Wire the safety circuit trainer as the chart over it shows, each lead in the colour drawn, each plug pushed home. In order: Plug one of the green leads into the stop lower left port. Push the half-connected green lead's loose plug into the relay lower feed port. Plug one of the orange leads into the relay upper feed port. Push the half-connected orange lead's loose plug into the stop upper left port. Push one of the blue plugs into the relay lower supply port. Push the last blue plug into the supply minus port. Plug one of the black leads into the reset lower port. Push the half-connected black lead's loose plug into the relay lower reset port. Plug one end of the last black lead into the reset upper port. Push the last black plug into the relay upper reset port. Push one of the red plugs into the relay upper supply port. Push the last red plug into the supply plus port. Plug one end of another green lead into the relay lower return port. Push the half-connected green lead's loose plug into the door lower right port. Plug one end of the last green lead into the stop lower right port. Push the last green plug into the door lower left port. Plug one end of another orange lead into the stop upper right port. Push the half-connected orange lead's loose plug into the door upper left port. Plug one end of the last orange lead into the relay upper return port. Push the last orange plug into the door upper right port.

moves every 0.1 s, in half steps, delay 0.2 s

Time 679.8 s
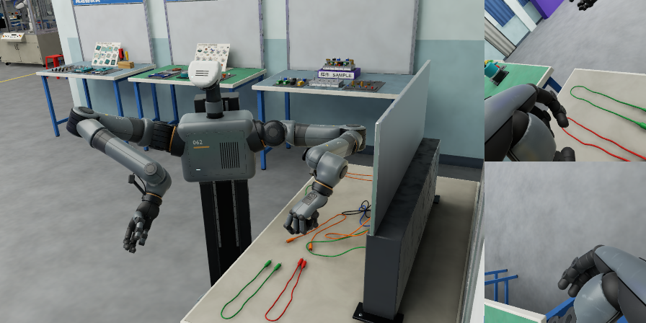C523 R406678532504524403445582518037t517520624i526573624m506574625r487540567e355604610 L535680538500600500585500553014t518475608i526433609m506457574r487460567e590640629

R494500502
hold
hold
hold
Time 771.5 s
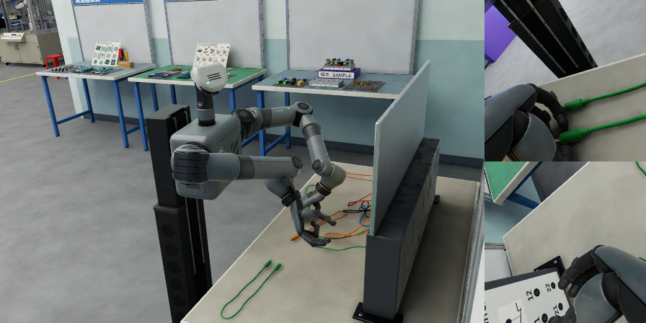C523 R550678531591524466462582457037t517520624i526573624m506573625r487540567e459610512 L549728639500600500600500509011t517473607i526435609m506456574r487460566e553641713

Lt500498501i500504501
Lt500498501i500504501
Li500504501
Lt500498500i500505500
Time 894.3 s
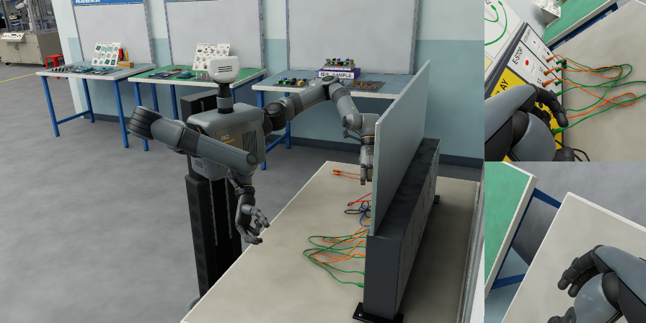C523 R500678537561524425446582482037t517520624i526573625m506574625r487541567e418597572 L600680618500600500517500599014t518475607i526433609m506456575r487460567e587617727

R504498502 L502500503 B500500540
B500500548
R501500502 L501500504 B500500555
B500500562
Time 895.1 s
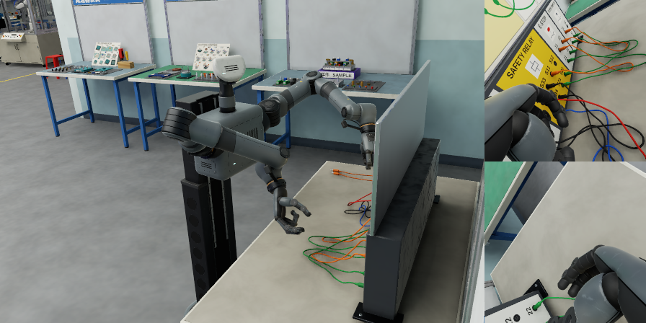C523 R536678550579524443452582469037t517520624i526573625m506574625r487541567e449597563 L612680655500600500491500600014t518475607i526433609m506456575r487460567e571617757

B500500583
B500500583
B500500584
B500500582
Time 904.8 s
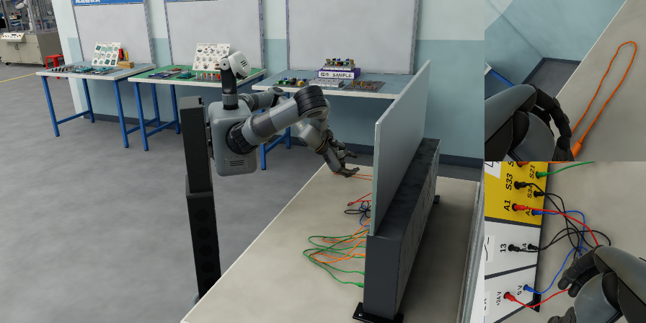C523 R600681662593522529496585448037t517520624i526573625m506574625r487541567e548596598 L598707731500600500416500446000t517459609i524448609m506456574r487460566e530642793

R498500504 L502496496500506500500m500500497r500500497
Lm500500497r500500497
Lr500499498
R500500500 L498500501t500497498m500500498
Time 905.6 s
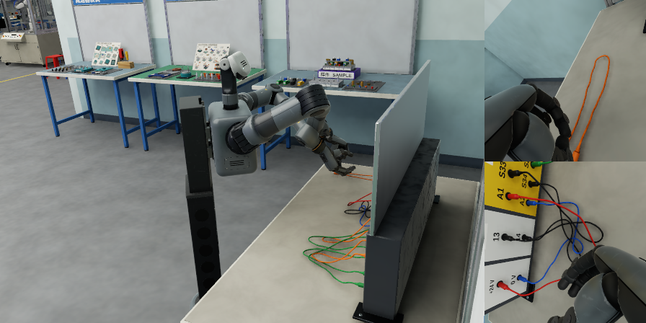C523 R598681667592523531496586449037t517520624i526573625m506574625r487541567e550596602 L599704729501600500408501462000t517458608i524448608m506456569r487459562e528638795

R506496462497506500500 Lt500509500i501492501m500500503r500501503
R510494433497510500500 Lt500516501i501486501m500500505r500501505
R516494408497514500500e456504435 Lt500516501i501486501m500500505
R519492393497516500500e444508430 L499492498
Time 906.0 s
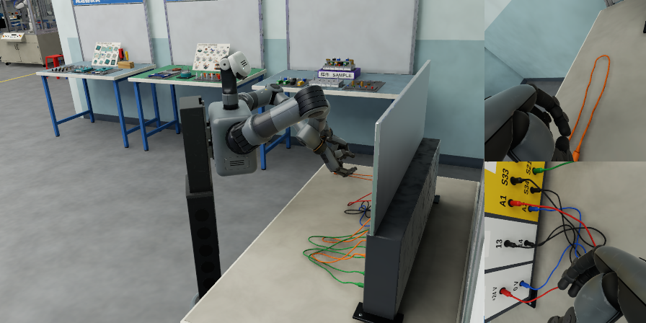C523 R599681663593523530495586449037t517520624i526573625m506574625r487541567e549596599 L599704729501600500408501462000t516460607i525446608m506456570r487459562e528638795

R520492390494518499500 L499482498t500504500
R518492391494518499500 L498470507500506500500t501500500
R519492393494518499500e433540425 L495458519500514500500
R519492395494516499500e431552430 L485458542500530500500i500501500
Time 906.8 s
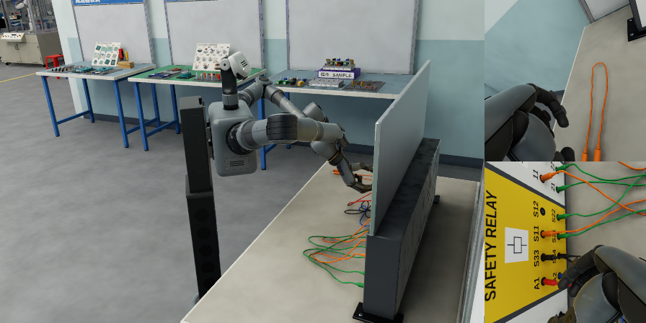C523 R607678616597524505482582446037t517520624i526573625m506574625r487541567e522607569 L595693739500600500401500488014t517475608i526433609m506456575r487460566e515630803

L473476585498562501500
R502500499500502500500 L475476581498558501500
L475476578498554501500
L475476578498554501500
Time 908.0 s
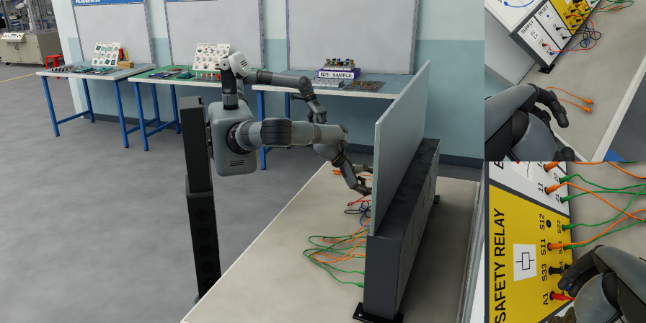C523 R607678611597524502480582446037t517520624i526573625m506574625r487541567e518609567 L581680783501600500445500583014t517475608i526433609m506456575r487460566e483616809

R501500504 L500500500500498500500
R501500527500496500500 L502504493500484500500
R502500554500492500500 L505508483501468502500
R504500586500488500500 L507512474501450502500
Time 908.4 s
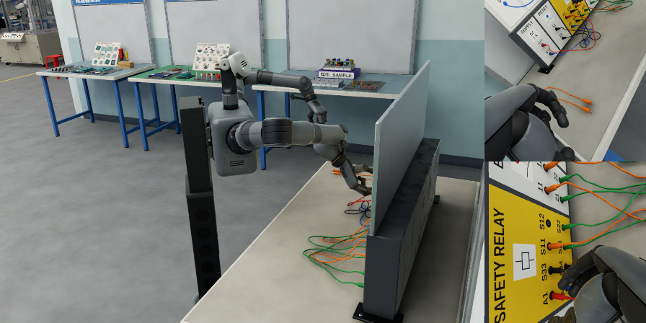C523 R607678612597524502480582446037t517520624i526573625m506574625r487541567e518609567 L581680783501600500444500583014t517475608i526433609m506456575r487460566e483616809

R507500605500484500500 L510514464500436500500
R506500597500484500500e568474556 L510518461500434497500
R503500577501488502500e551478551 L509520460500434497500
R502500547 L509522460500434497500
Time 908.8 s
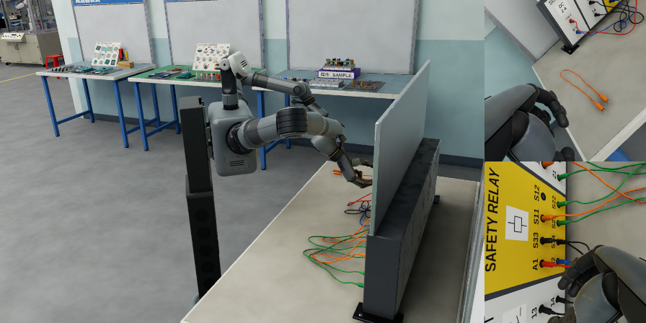C523 R609678630596524511486582444037t517520624i526573625m506574625r487541567e531605575 L583683777499600500416499555014t517475608i526433609m506456575r487460566e479615808

R501500520500496500500 L510524458502436499500
L510528458502434499500
L512534457500430497500e558524505
L513536459500430497500
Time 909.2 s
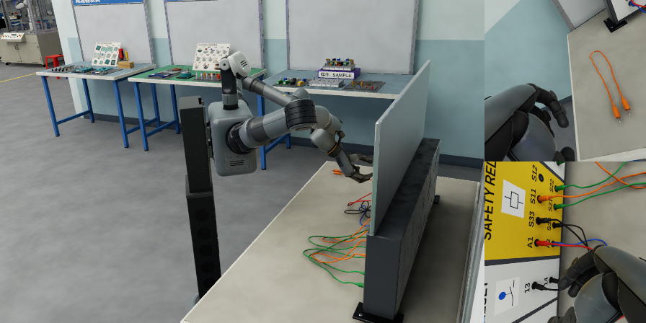C523 R609678639596524515488582444037t517520624i526573625m506574625r487541567e538601583 L584687770499600500401499516014t517475608i526433609m506456575r487460566e480617809

L513540459500428497500
L512546460502428499500
L510548458502428499500
L512552457503428500500e612554464
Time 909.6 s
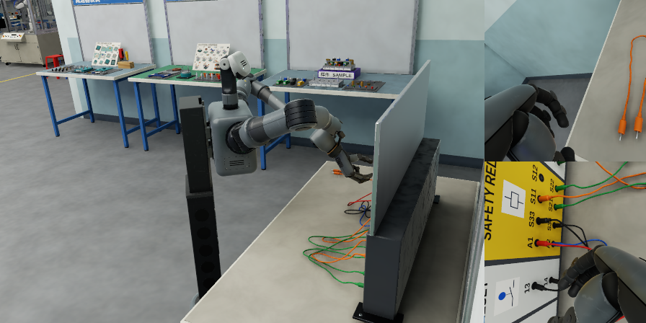C523 R609678639596524515488582444037t517520624i526573625m506574625r487541567e538601582 L587696759500600499409500459014t517475608i526433609m506456575r487460566e495624809

L512556457503428500500e612554452
L512558457503428500500
L510562458501430502500
L507556464500438500500
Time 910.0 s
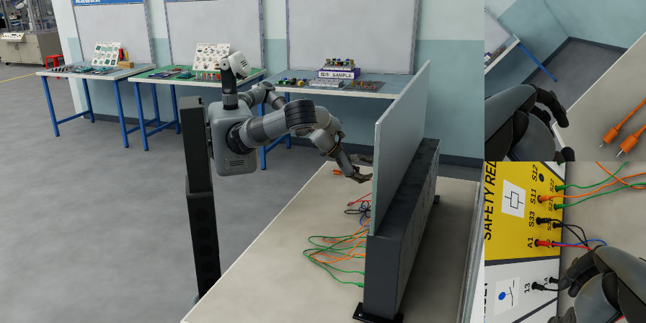C523 R609678639596524515488582444037t517520624i526573625m506574625r487541567e538601582 L590707751501600500442500418014t517475608i526433609m506456575r487460566e518636802

L506544472502452499500
L503526482502470499500
L499510493500488500500
hold
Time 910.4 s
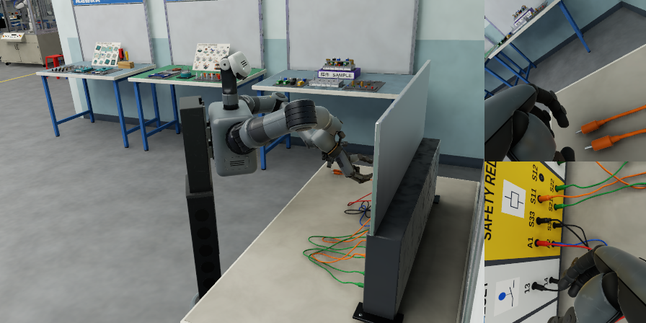C523 R609678639596524515488582444037t517520624i526573625m506574625r487541567e538601582 L592718744500600500480500402014t517475608i526433609m506456575r487460566e532648790

hold
L503504500
L519522492e513504484
L530542484
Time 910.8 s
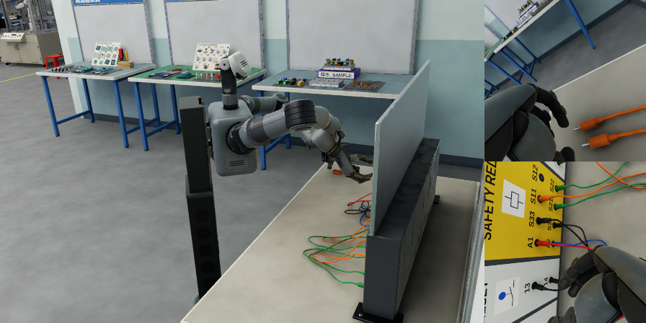C523 R609678639596524515488582444037t517520624i526573625m506574625r487541567e538601582 L591718743500600500483500401014t517475608i526433609m506456575r487460566e534650788

L524546486
L511540494
L500526500
Li500499501
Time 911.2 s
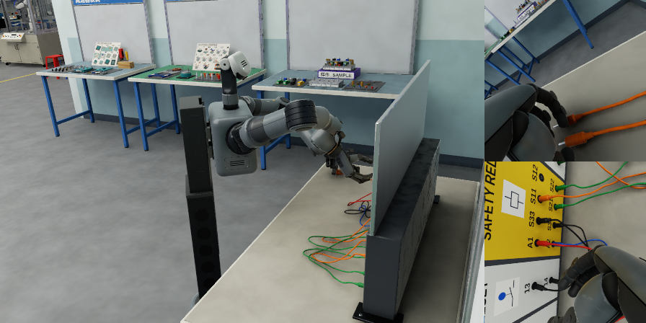C523 R609678639596524515488582444037t517520624i526573625m506574625r487541567e538601582 L596726741500600501483501401013t517475608i526433609m506456575r487460566e537653784

Li500499501
hold
Lt500497500i500501501
Lt500495500i500503501
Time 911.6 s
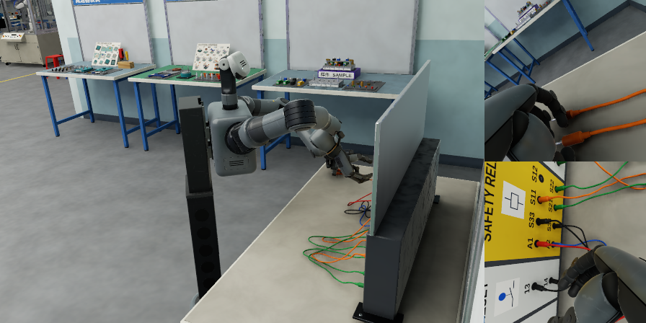C523 R609678639596524515488582444037t517520624i526573625m506574625r487541567e538601582 L597726741502600502483502402013t517475608i526433608m506456575r487460566e537654783

hold
Li500504501
hold
Lt500499500i500504501
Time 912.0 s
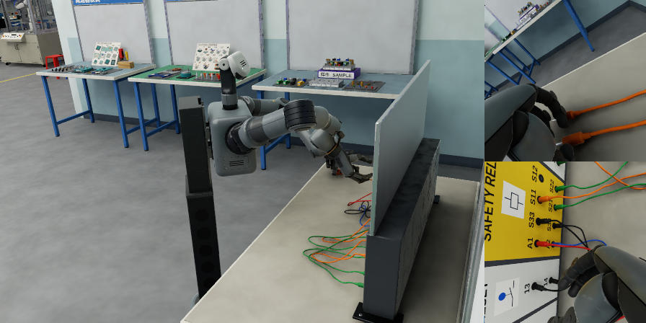C523 R609678639596524515488582444037t517520624i526573625m506574625r487541567e538601582 L597726741502600502483502401008t517470608i526434608m506456575r487460566e537654783

Lt500499500
Lt500498499i500504500
Li500504500
Lt500498499i500504500
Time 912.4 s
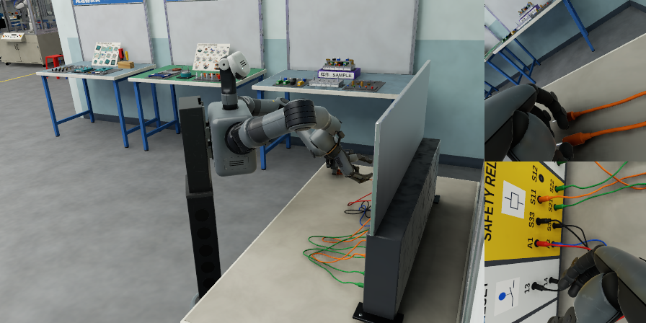C523 R609678639596524515488582444037t517520624i526573625m506574625r487541567e538601582 L597726741502600502483503401006t518469608i526436609m506456575r487460566e537653783

Lt500498500
Li500504501
Lt500498501i500504501
Lt500497500i500503501
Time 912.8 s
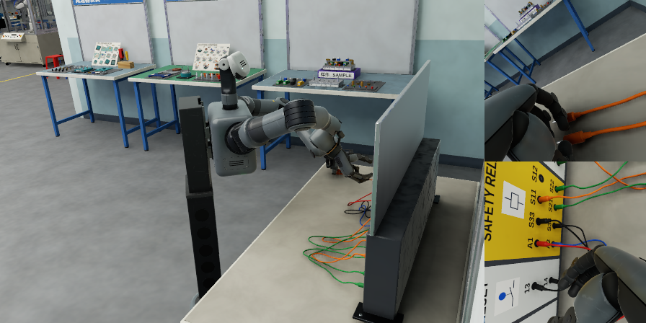C523 R609677639596524515488582444037t517520624i526573625m506574625r487541567e538601582 L596726741502600502483503401002t518467607i525439608m506456575r487460566e537653783

Li500503501
Lt500500499i500499501
Lt501496497i500502499m500500498r500500499
Lt501492496i500504498m500500497r500500497
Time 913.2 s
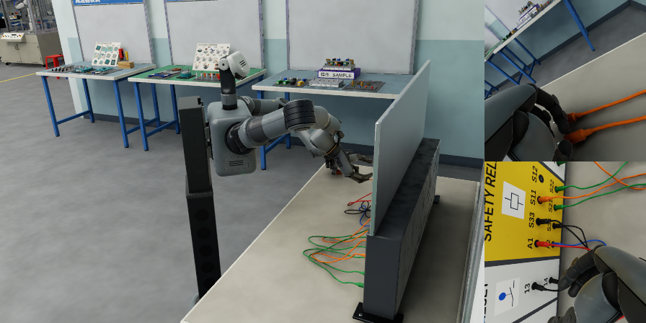C523 R608677639596524515488582444037t517520624i526573625m506574625r487541567e538601582 L596726741502600502483502401000t517466608i525444607m506456575r487460566e537654783

Lt501491495i499505498
Lt501490495m500500497r500500497
Li500504500m500500497r500500497
Lt502491496i500501502m500500497
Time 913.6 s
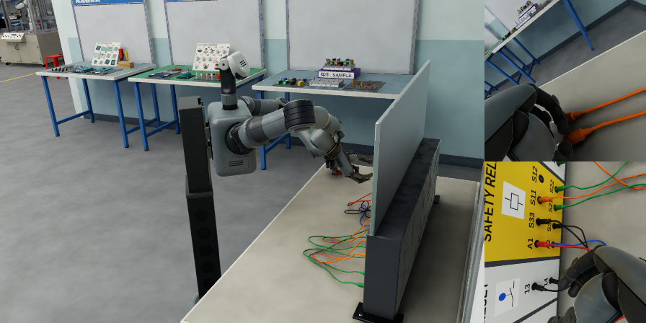C523 R609677639596524515488582444037t517520624i526573625m506574625r487541567e538601582 L596727741502600501483502401000t517467608i525446605m506456572r487460564e537654783

Lt501495498i500497504m500500497r500500497
hold
R501502507 L500510503m500500499r500499500
R497504518503498500500 L500500503t502495498m500500501
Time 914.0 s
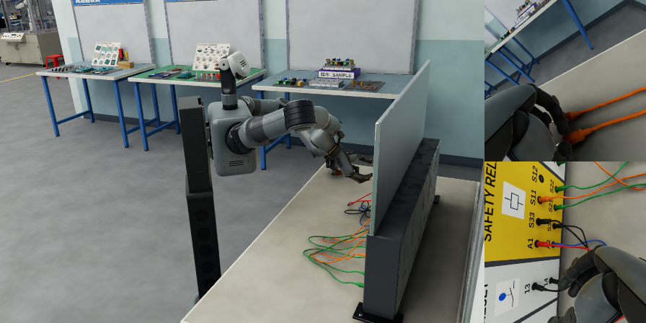C523 R609677639596524515488582444037t517520624i526573625m506574625r487541567e538601582 L596727740501600501483501402000t516467608i525446604m506456568r487460560e537654783

R491506533503496500500 L500484500498506504500i500499503
R483508546503492500500 L502462493500518503500i500501500r500500501
R478506553504490499500 L504444486500534500500t501496498i500504498
R474508554506490501500 L504442476500552500500t500497499i500504498m500500499r500500499e489454524
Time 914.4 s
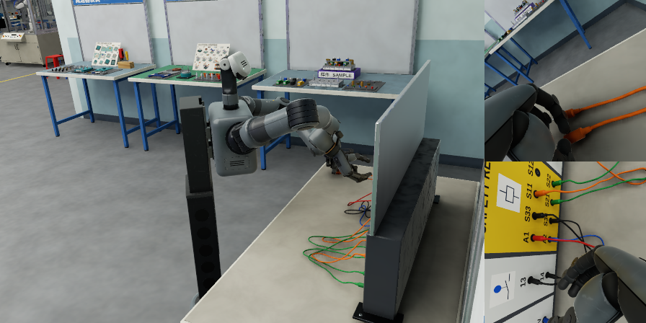C523 R608678642596524517489583445037t517520624i526573625m506574625r487541567e540601584 L596726740500600500481500402000t517464607i525442608m506456569r487459561e537653784

R475508556506492501500 L508444471500566500500t499501502i500499502m500500506r500501506e487452523
R477508554504492499500 L509450470500570500500t499499502i500502502e481458525
R478508556504490499500 L508454471498568501500t500498502i500503502e478460527
R476510557506490501500e521500537 L508456471498568501500t500496500r500500501
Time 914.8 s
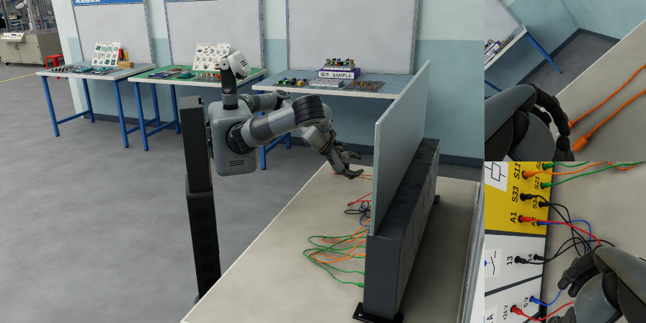C523 R602680655594523525493585447037t517520624i526573625m506574625r487541567e546601590 L598712735500600501442501418000t518461607i525445608m506456572r487460564e535644788

R479506547504492502500 L504464473499560498500t500497498i500503498
R488500527 L503478485499534498500t500496498i500503498m500500497r500500497
R496504508500498500500 L499498496t501498499
Lt501498499i500502499m500500497r500500497
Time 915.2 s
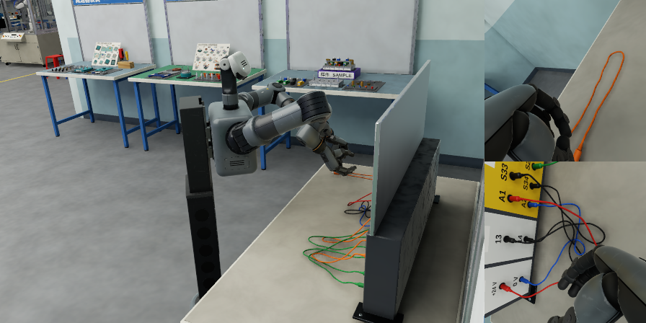C523 R599681666593522531496586449037t517520624i526573625m506574625r487541567e551600598 L599704730501600501414501450000t517459608i524448609m506456575r487460567e530636793

Lm500500497r500500497
Lm500500497r500499498
Lt500498499r500499498
Lt500499500i500500499r500499500
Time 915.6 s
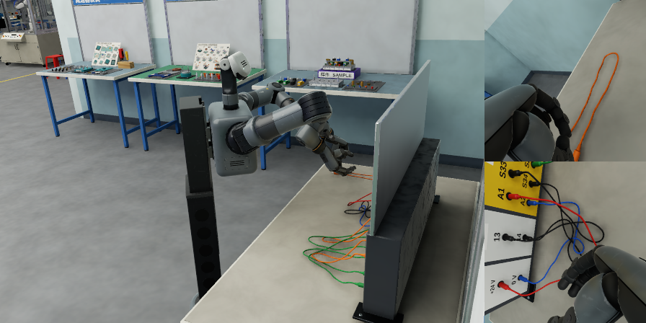C523 R598681667592522531496586449037t517520624i526573625m506574625r487541567e551600599 L599704729500600500411500454000t517459607i524448609m506456571r487460563e529636794

L500500500t500506501i501494500m500500502r500500502
Lt500513501i501487501m500500505r500501504
Lt500515500i501486500m500500506r500501505
Li501490500
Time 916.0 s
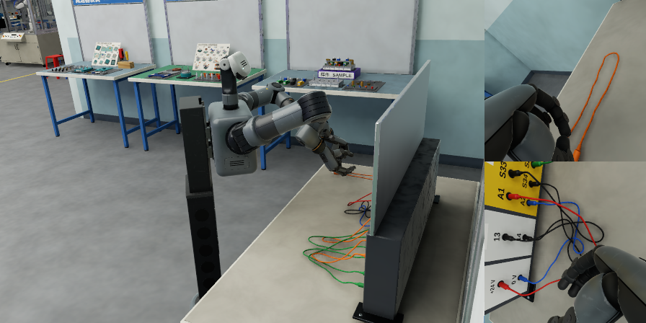C523 R598681667592522531497586449037t517520624i526573625m506574625r487541567e551600599 L599704729500600500412500453000t517462608i525445608m506456570r487459563e529636794

hold
hold
hold
R504498489500502500500 L497498502500494500500
R512494467497506500500 L493494508500480500500
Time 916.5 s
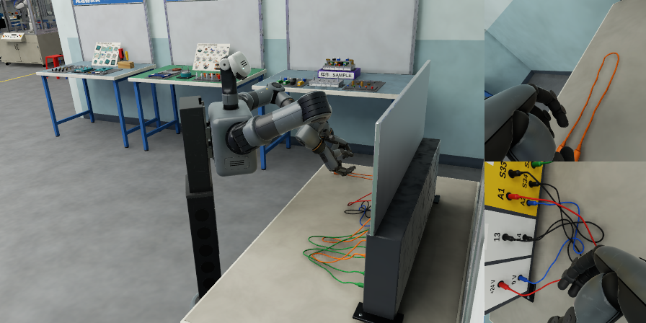C523 R598681667592522531497586449037t517520624i526573625m506574625r487541567e551600599 L599704729500600500412500453014t517475607i526432609m506456575r487460567e529636794

R525490439494510499500 L490492516500462500500
R536488413493514501500 L486496524500444500500
R540486402492516499500e454502442 L483506527500434500500e521512481
R538486406492514499500e456502451 L481520528501432502500e523518477
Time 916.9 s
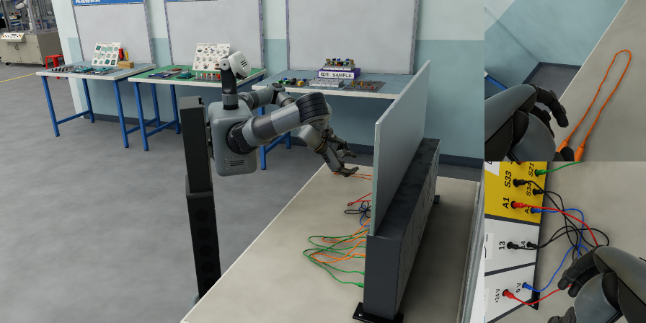C523 R601680660593523527494585448037t517520624i526573625m506574625r487541567e548600594 L598703731501600500419500441014t517475607i526432609m506456575r487460567e530636793

R528490429494512499500e467504465 L482538532503430500500e521528478
R514496463 L482558532502430499500e518538478
R506498488 L484564528500440500500
R503498498498502501500 L488552520501454502500
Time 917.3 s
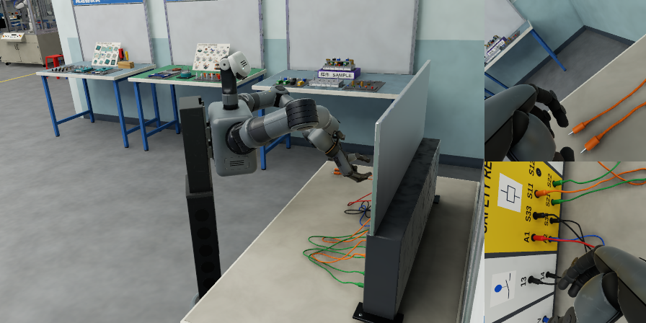C523 R608678641596524517489582444037t517520624i526573625m506574625r487541567e539601583 L594707737500600500457500410014t517475607i526432609m506456575r487460567e534640789

L490536513501470502500
hold
hold
hold
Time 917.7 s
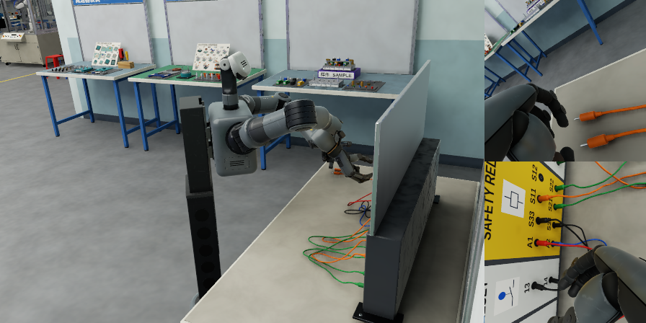C523 R609678639596525515488582444037t517520624i526573625m506574625r487541567e538602582 L592717742500600500490500400014t517475607i526432609m506456575r487460567e536648786

L500500500
L510512497
L525534490500502500500
L527548489500504500500
